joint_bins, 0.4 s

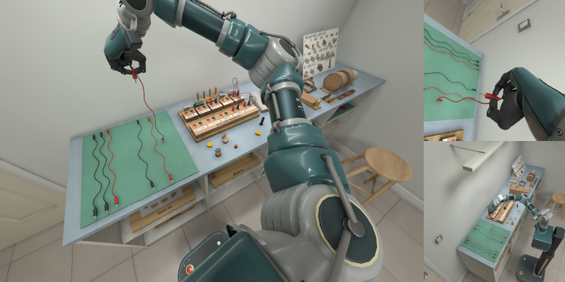R joints 101 43 -74 91 88 -73 -16, 619 -107 1177, 29 -17 -94, 51 86 0, 1, tips 18 35 106, 19 56 108, 6 45 65, -10 42 57, -22 41 52. Torso joints 682. Base. Head -36 52. Camera 115 -48 1397, 50 -36 -79, -58 -81 0

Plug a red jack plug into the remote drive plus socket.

134 126 126 131 118 124 135 0 128 128 128 128 128 128 128 128 128 128 128 128 128 128 128 128 128 128 128 128 128
